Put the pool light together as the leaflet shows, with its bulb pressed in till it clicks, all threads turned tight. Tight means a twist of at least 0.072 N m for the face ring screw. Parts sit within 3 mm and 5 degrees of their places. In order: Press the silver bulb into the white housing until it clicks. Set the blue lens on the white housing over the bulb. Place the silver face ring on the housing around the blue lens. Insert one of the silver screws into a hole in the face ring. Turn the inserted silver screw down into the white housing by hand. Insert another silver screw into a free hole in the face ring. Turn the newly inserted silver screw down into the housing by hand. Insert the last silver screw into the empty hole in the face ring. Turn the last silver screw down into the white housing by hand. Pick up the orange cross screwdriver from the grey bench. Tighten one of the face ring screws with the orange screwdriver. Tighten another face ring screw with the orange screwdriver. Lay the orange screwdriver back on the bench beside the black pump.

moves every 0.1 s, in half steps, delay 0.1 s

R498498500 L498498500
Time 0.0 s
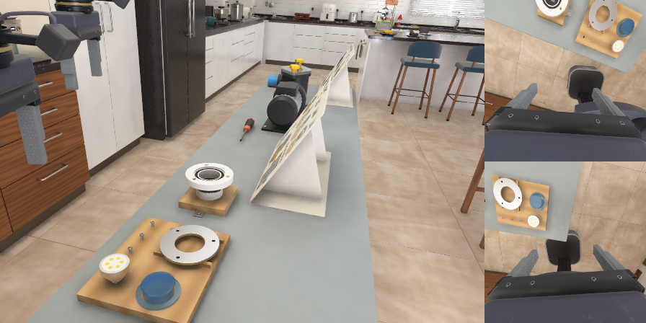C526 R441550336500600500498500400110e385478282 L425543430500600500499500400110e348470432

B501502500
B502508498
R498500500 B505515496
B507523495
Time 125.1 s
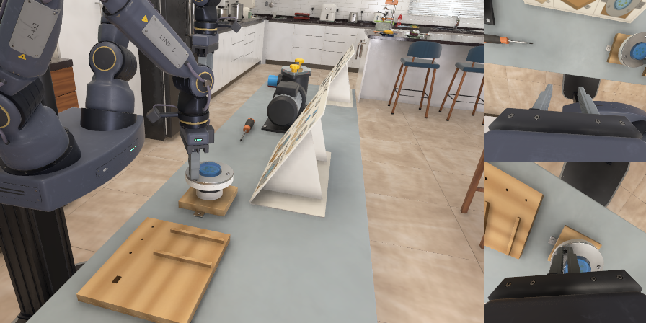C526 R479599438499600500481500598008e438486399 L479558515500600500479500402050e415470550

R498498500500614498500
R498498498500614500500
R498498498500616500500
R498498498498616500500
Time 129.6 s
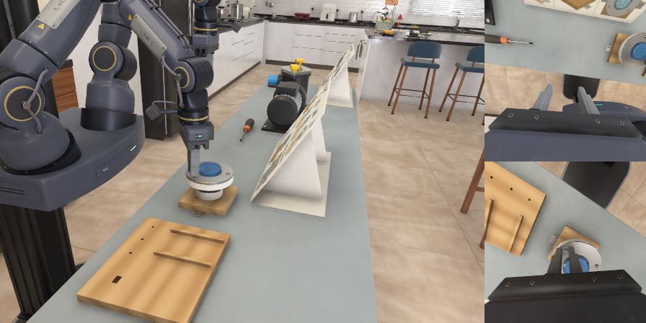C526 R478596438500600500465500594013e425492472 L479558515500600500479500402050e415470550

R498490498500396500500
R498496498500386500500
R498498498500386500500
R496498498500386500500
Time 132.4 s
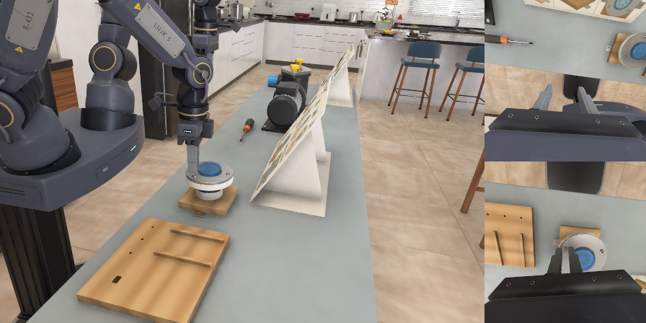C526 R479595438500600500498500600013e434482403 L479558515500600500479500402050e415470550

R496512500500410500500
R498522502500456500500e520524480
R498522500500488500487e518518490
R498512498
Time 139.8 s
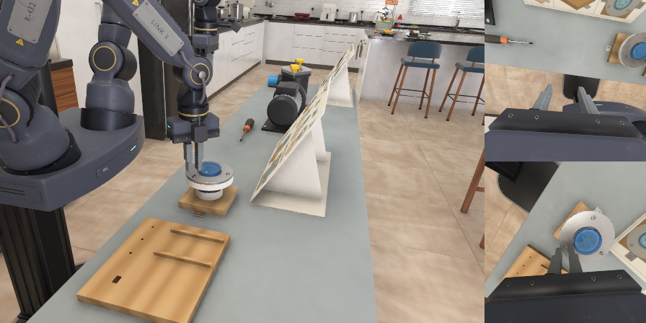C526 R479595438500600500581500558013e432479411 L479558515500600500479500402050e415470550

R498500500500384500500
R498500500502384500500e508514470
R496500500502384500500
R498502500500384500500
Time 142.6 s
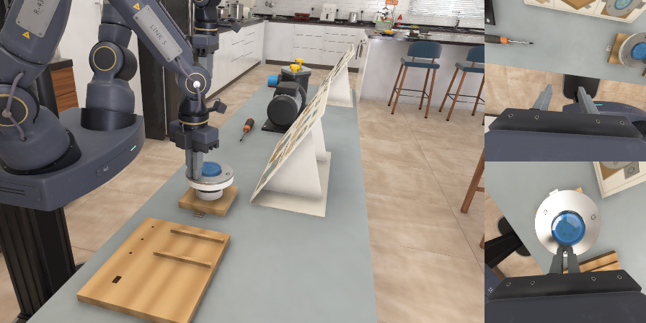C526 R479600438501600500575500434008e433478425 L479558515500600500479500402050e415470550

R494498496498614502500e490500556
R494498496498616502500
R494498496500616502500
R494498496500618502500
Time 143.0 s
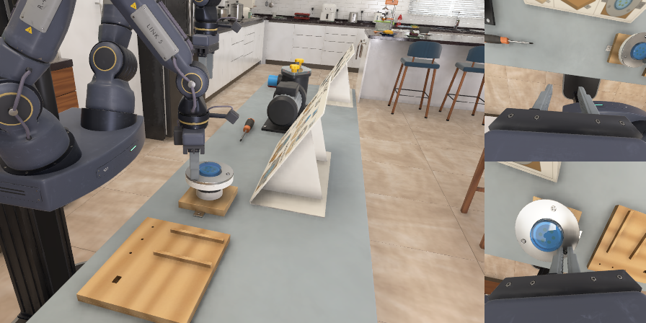C526 R479600438500600500498500400008e431478435 L479558515500600500479500402050e415470550

R494498498500616502500
R494498498498616502500e490514564
R494498498498614500500
R494498498500616500500
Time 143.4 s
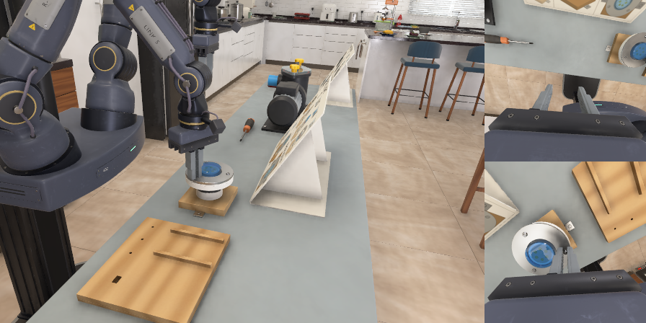C526 R479600438500600500423500436008e430480447 L479558515500600500479500402050e415470550

R494498498500616500500
R494498500500618502500
R496498500500616502500e494530562
R496498500500614500500
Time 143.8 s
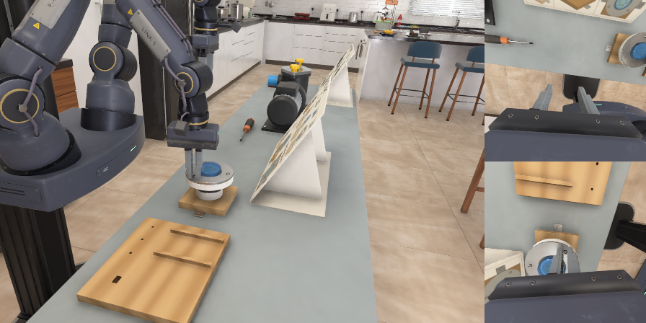C526 R479600438500600500402500517008e428485458 L479558515500600500479500402050e415470550

R496498500500616500500
R496498498500614500500
R498498498500608500500
R498498498500566500500e498526534
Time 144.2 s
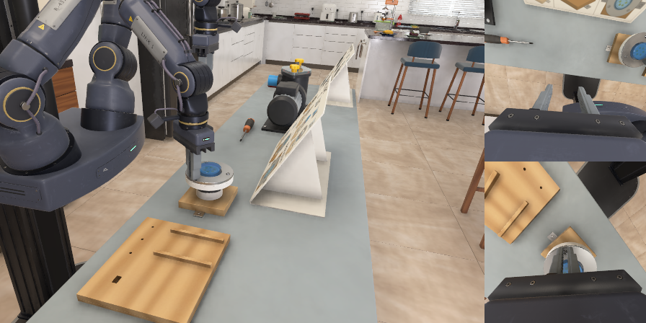C526 R478600438500600501449499586008e427491470 L479558515500600500479500402050e415470550

R498498498498524500500
hold
R498498498500500500500
R498498498500500500510
R498498498500500500506
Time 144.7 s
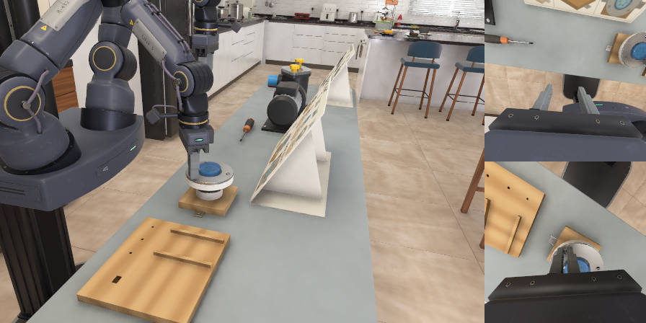C526 R478599438500600500468500595007e426495474 L479558515500600500479500402050e415470550

hold
hold
R498500498
hold
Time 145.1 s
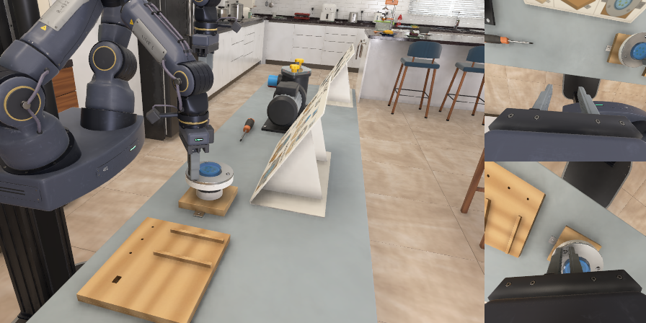C526 R478599438500600500468500595013e426495474 L479558515500600500479500402050e415470550

R498494498 L500500502500498500505
R496470496500498500500 L508512522502484506500
R494448490500494500500 L518526544502468512500
R480448464500478500500 L526538564502454518500
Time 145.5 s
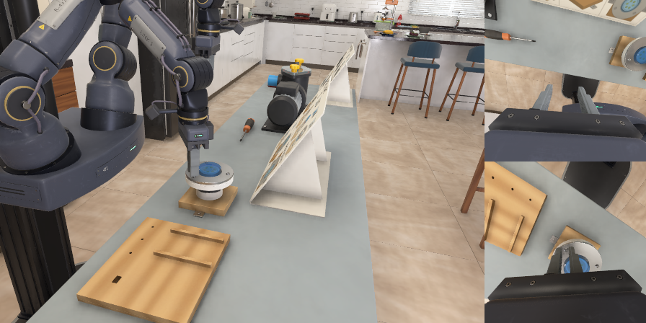C526 R478595438500600500467500594013e425494474 L481560518497600500486500401050e417470549

R464458434500462500500 L532544576500444522500
R454466418500454500500 L536546578498440522500
R452468412500450500500 L536548580496440522500
R450468412500450500500 L536548580492440520500
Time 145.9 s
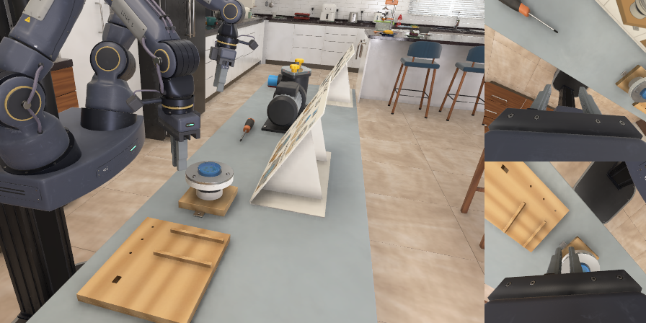C526 R471587424500600500441500581013e421484464 L488570535481598494528500404055e430473549

R452468414500450500500 L538546576490440520500
R452468414500450500500 L538546576488440518500e570550534
R452468412498452502500 L540548576486442516500
R452468416498452502500 L540548574486446514500
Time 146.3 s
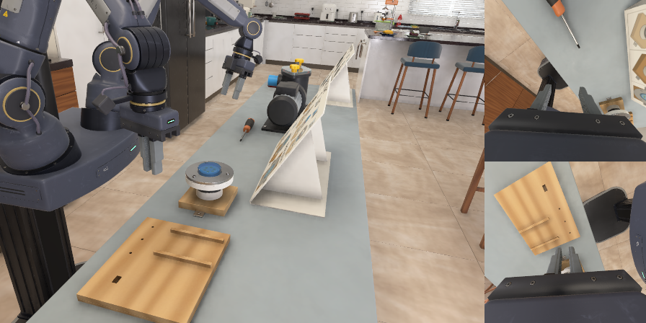C526 R461580405500600501416500554013e415473446 L497581552473593475567500426055e447482554

R454470418500454500500 L542552574486448512500
R462476432500462500500 L542558572486454508500
R472482450498472502500 L540560570486460506500
R484488474498484502500 L540564570488466504500
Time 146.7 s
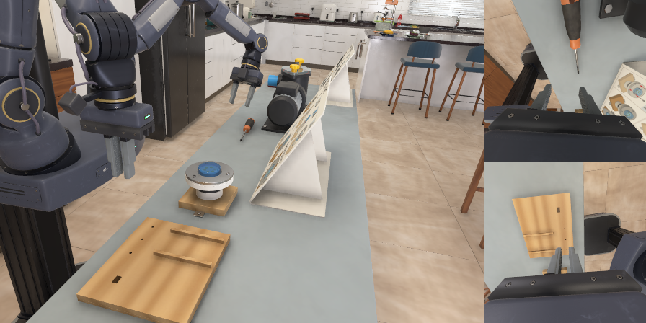C526 R452574390500600501403500526013e406468431 L507593568478587456589500455055e459497564

R494496490 L540564568490470502500
L532552554492474502500
L524540542494480500500
L512520520496490500500
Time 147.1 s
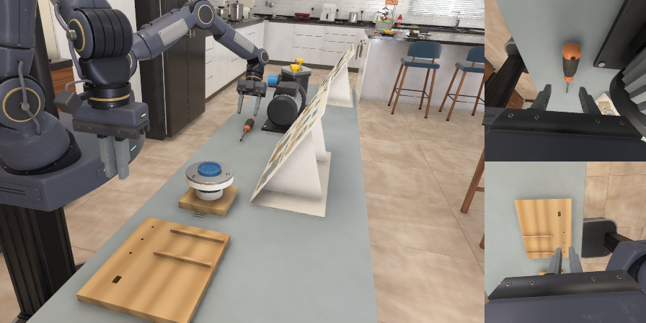C526 R452573388499600500402499521013e405467429 L514606582486583445597501476055e467516573

L504504504
L500498498
hold
hold
hold
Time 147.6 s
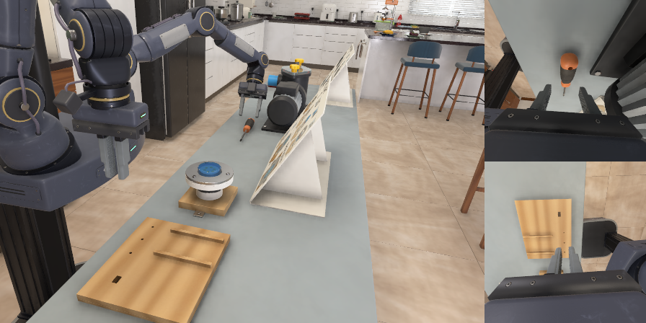C526 R451574388499600500402499521013e405467429 L516608583487582444598500478055e468522575

L498496498
hold
L498496496
hold
hold
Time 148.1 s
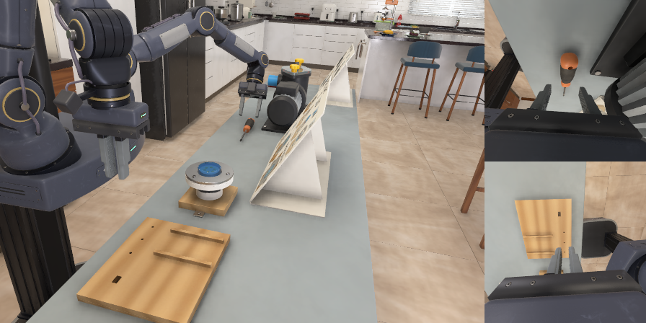C526 R451573388499600500402499521013e405467429 L516607583487582444598500478055e468522575

L498498500
L500506500
L500524500
L502534500
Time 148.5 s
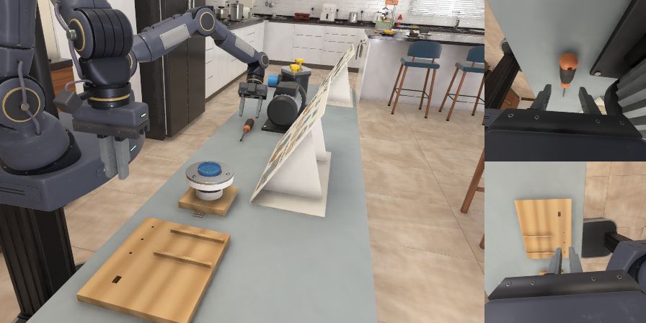C526 R451573388499600500402499521013e405467429 L516609583487582444598500478055e468522575

L500534500
L498530498
L498528498
L498520498
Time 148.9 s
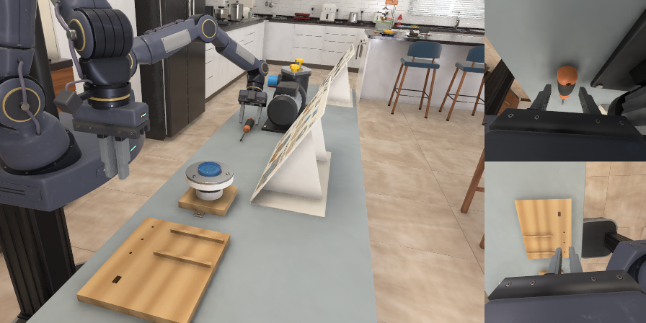C526 R452573388499600500402499521013e405467429 L516616583487582444598500478055e469527576

L498508498
L498500498
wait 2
L498498500500500500460
L498498500500500498460
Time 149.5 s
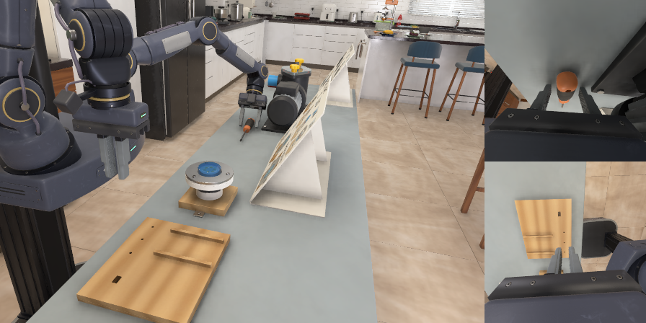C526 R451574388499600500402499521013e405467429 L516619583487582444598500478055e470529576

L498498498500500498460
hold
L498496498502500500460
L498498500502500500490
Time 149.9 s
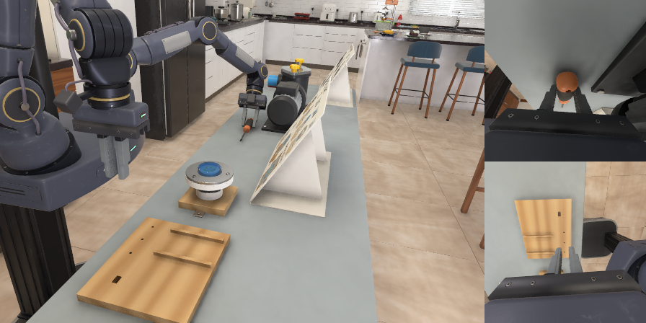C526 R451573388499600500402499521013e405467429 L516619583488582444598500478033e470529576

L498498500500500500490
L498498500500500500490
hold
hold
hold
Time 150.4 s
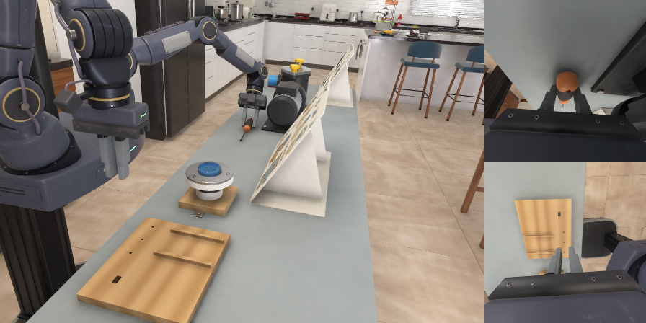C526 R451574388499600500402499521013e405467429 L516619583487582444598500478033e470529576

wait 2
L498468498
L498436498500502500500
L498418494502504500500
L494420486504508500500
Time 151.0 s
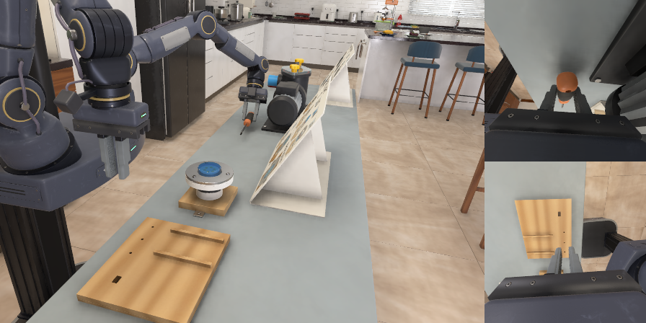C526 R452573388499600500402499521013e405467429 L516610583487582445597500477033e469524575

L492428470510520496500
L488436450516532494500
L484440432522544492500
L484440424524552488500
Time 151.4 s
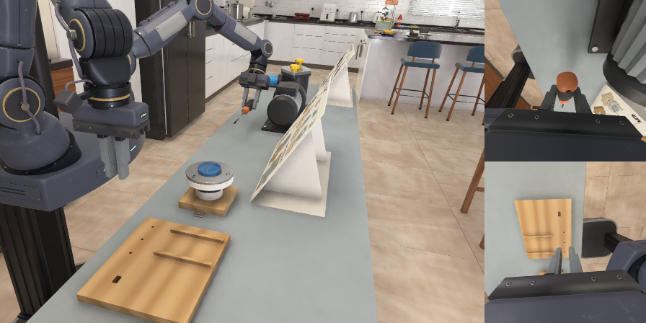C526 R451573388499600500402499521013e405467429 L515597577482587453593500464033e466509569

L486440420524556484500
L488440418524556480500
L488440418522554478500
L490438416518556476500
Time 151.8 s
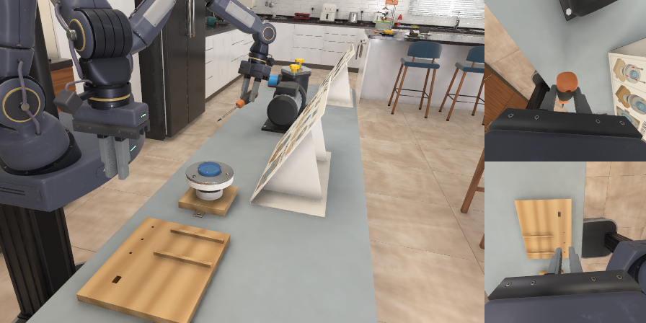C526 R452574388499600500402499521013e405467429 L512585560479595478572500430033e458490555

L490438416516554476500
L492438412514556474500
L492440410510556472500
L494446410506554472500
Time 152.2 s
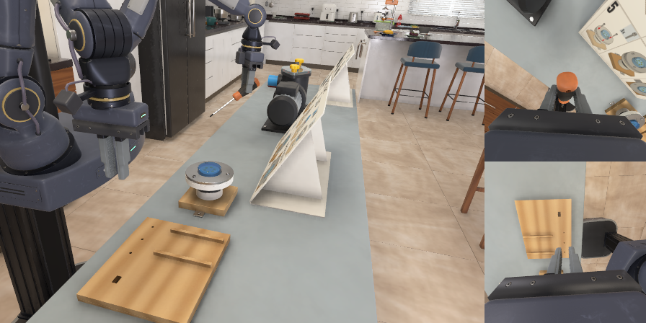C526 R451574388499600500402499521013e405467429 L511570539496600499532500405033e445478548

L494452402504556470500
L491458396500556468500
L489466392496556468500
L489474392494556470500
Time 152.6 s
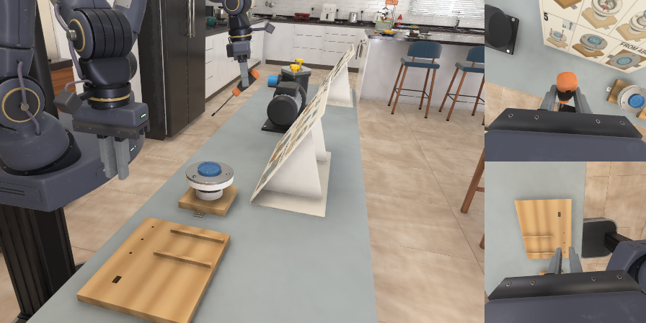C526 R451574388499600500402499521013e405467429 L509561518519598498491500400033e433473546

L489480386492556470500
L489486386488554472500
L487488384484554474500
L485488382482556476500
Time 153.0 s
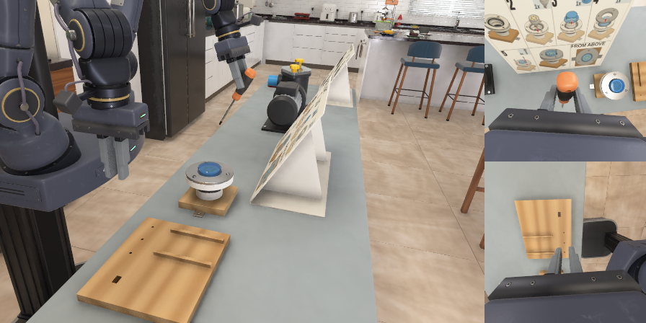C526 R451574388499600500402499521013e405467429 L508558494535591480451500413033e428471546

L483486382480554476500
L481486384478552478500
L479488384476554482500e550518506
L479488384474556484500e572530512
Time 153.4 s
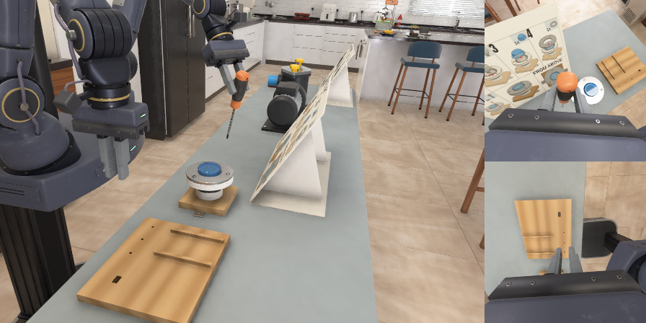C526 R451574388499600500402499521013e405467429 L504555468536580453420500440033e432472545

L481490384470556488500
R498498500 L479494392472550490500
L486516424478534494500
L490536460486518498500
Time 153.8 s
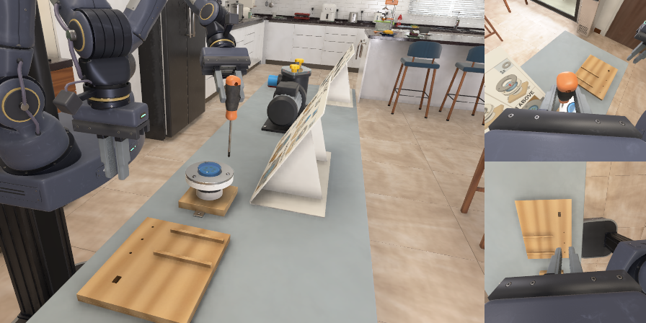C526 R452573387499600500402499521013e405467429 L500554444519566427403500474033e450480548

L496530486494508500500
hold
hold
hold
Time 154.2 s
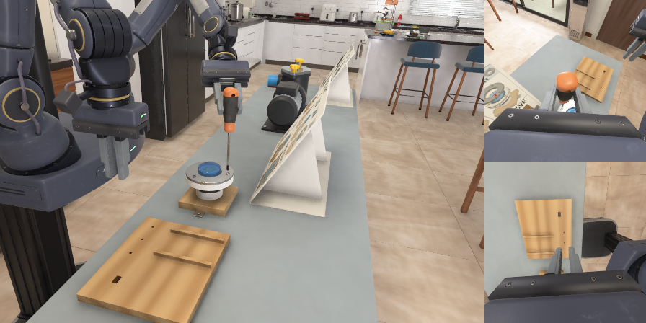C526 R451573388499600500402499521013e405467429 L499559441515563424402500480033e459487548

hold
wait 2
L498500502500500498500
hold
hold
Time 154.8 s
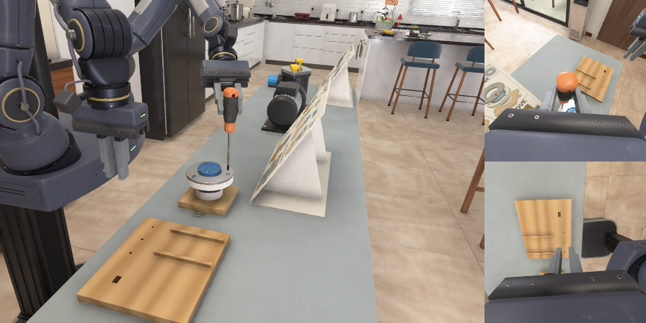C526 R451573387499600500402499521013e405467429 L499559441516563424402500480033e459487548

hold
L498502502
L498506502
L498510502
L498510502
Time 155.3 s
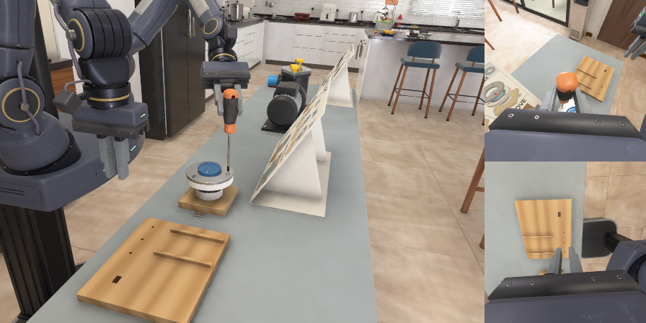C526 R451573387499600500402499521013e405467429 L499560442516563424402500480033e459487549

L498508500
L498508500
hold
hold
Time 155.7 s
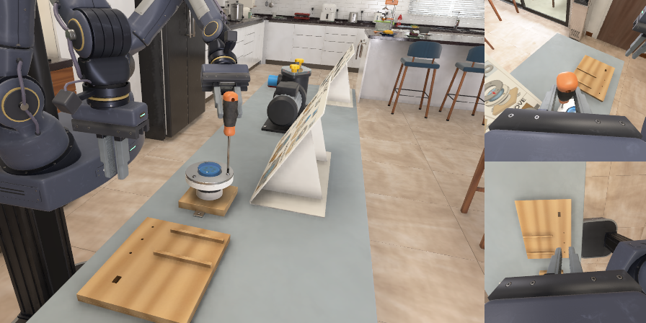C526 R451573388499600500402499521013e405467429 L499562442516563424402500480033e460488549

hold
L498506500500516500500
L496506500500532500500
L496506500500538500500
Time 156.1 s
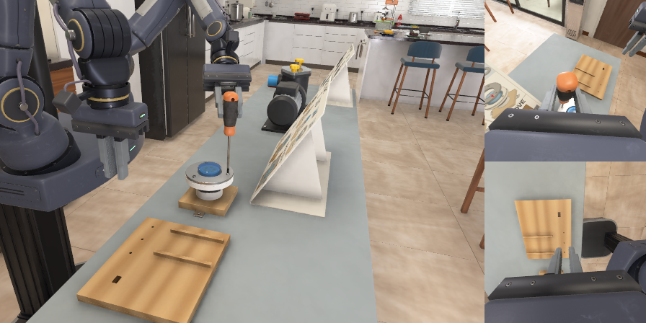C526 R451574387499600500402499521013e405467429 L499562442510563423401500487033e462490550

L494506500500540498500
L494506500500538498500
L494506500500540500500
L494506500500540500500
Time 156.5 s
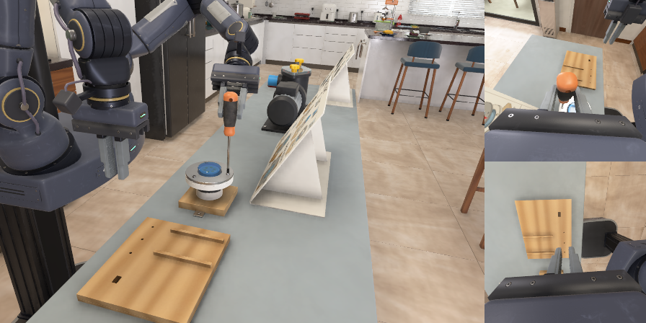C526 R451573387499600500402499521013e405467429 L499562442488563424401500516033e470500553

L494504500500540500500
L494504500500540500500
L494504500498540500500
L492504500498540500500
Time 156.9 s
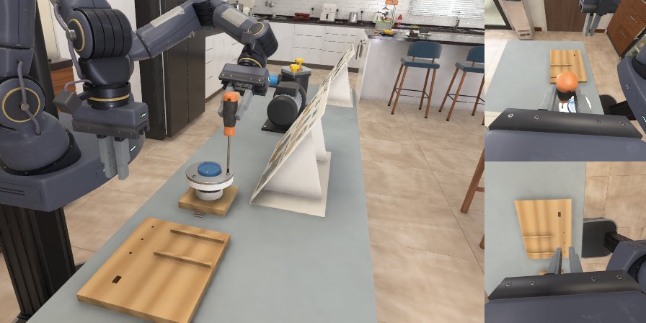C526 R451573387499600500402499521013e405467429 L499562442466563430410499543033e478509549

L492504500498540500500
L492504500498542500500
L492504500500540500500
L492504500500526500500
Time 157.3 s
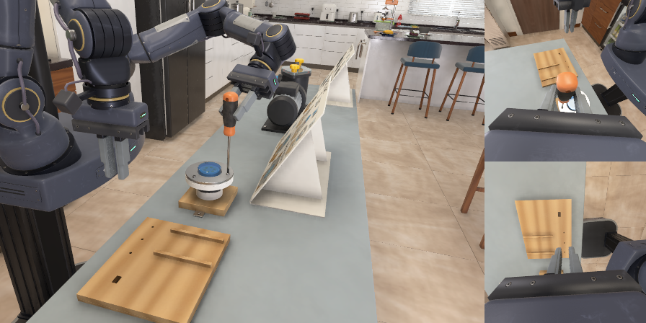C526 R451573388499600500402499521013e405467429 L498562442448563442425500567033e484516542

hold
L494504502498504500500
hold
L496502500
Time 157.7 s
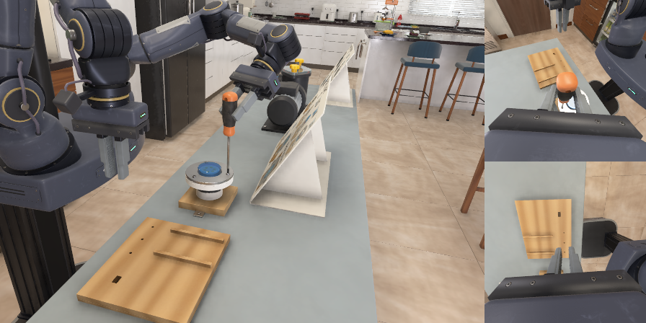C526 R451573388499600500402499521013e405467429 L498562442445563446430500571033e485518538

L496484498
L494466498500500500500
L484452494498484500500
L474456494500466500500
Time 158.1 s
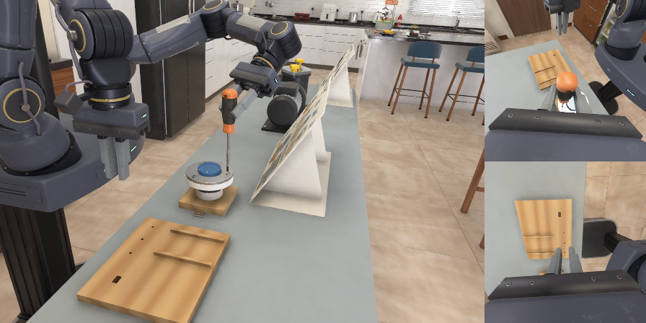C526 R452573387499600500402499521013e405467429 L497558441445563445429500570033e485517538

L464482490500448500500
L460494484500436500500
L456498484500432500500
L456500488500430500500
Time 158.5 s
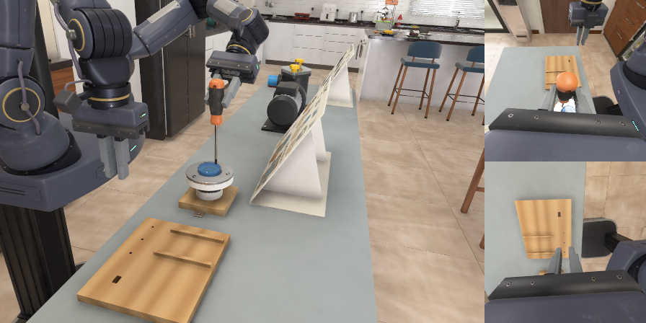C526 R451573388499600500402499521013e405467429 L491554439467563430409500542033e474503549

L456500490500428500500
L458504492500432500500
L468520494500448500500
L480530498500466500500
